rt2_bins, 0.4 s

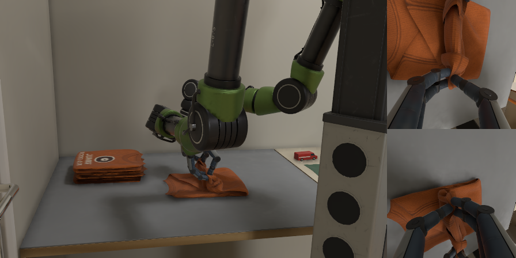R 517 -137 873, -26 -26 -93, -56 -75 37, 0, tips 0 -6 142, 12 7 145, -12 8 145. L 396 -50 874, -8 -38 -92, -51 -78 37, 0, tips 0 7 142, 12 -9 145, -12 -9 145. Base. Camera -412 794 1307, 70 -67 -24, -69 -72 2

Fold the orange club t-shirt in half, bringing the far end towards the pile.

0 141 146 113 116 134 129 255 128 128 128 128 128 128 128 128 128 141 146 113 120 140 125 255 128 128 128 128 128 128 128 128 128 128 128 128
